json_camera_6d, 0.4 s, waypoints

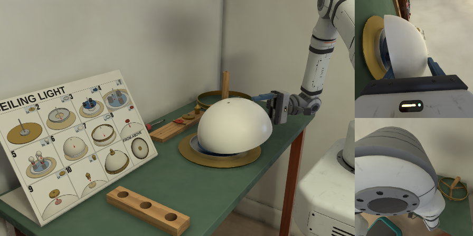R 261 -25 1090, -94 13 -33, 0 -93 -37, 74. Base. Camera 497, -1 -93 -37
{"arm": {"position": [0.261, -0.025, 1.090], "rotation": [0.354, 0.341, -0.871, -0.003, -0.931, -0.365], "gripper": 0.074}, "base": [0.000, 0.000, 0.000]}

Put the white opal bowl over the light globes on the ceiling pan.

{"arm": {"position": [0.259, -0.009, 1.094], "rotation": [0.327, 0.344, -0.880, -0.004, -0.931, -0.366], "gripper": 0.083}, "base": [0.000, 0.000, 0.000]}
